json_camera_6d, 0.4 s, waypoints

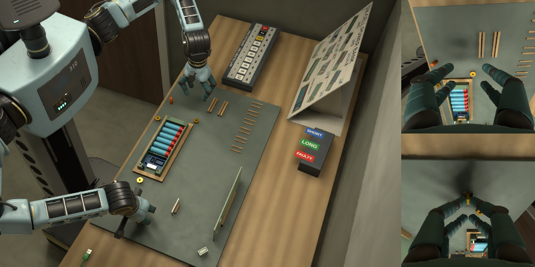R -175 236 1269, 12 34 93, -93 -29 22, 2, tips 19 -9 132, 19 9 132, -19 9 131, -19 -8 131. L -9 -143 1456, 0 60 80, 90 34 -26, 49, tips 19 32 131, 19 -33 131, -19 -32 131, -19 32 131. Base. Camera 1199, 0 -60 -80
{"right": {"position": [-0.175, 0.236, 1.269], "rotation": [-0.351, 0.892, -0.286, -0.929, -0.294, 0.225], "gripper": 0.002, "thumb": [0.019, -0.009, 0.132], "index": [0.019, 0.009, 0.132], "middle": [-0.019, 0.009, 0.131], "ring": [-0.019, -0.008, 0.131]}, "left": {"position": [-0.009, -0.143, 1.456], "rotation": [0.430, -0.722, 0.543, 0.903, 0.344, -0.258], "gripper": 0.049, "thumb": [0.019, 0.032, 0.131], "index": [0.019, -0.033, 0.131], "middle": [-0.019, -0.032, 0.131], "ring": [-0.019, 0.032, 0.131]}, "base": [0.000, 0.000, 0.000]}

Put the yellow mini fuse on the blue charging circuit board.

{"right": {"position": [-0.173, 0.202, 1.247], "rotation": [-0.351, 0.892, -0.285, -0.929, -0.294, 0.225], "gripper": 0.000, "thumb": [0.019, 0.000, 0.128], "index": [0.019, -0.006, 0.125], "middle": [-0.019, -0.004, 0.125], "ring": [-0.019, 0.004, 0.125]}, "left": {"position": [-0.009, -0.143, 1.456], "rotation": [0.430, -0.722, 0.543, 0.903, 0.344, -0.257], "gripper": 0.049, "thumb": [0.019, 0.032, 0.131], "index": [0.019, -0.033, 0.131], "middle": [-0.019, -0.031, 0.131], "ring": [-0.019, 0.032, 0.131]}, "base": [0.000, 0.000, 0.000]}
